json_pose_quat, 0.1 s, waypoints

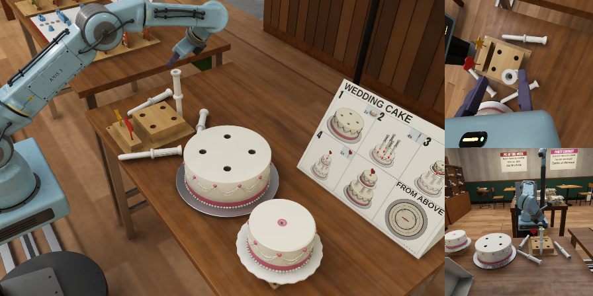R 665 67 255, -32 56 -77, 87 50 0, 55. Camera 114 -970 854, 43 63 -65, 82 -57 -1
{"arm": {"position": [0.665, 0.067, 0.255], "rotation": [0.295, -0.469, -0.814, -0.173], "gripper": 0.055}}

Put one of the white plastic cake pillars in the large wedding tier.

{"arm": {"position": [0.661, 0.070, 0.207], "rotation": [0.295, -0.465, -0.816, -0.174]}}
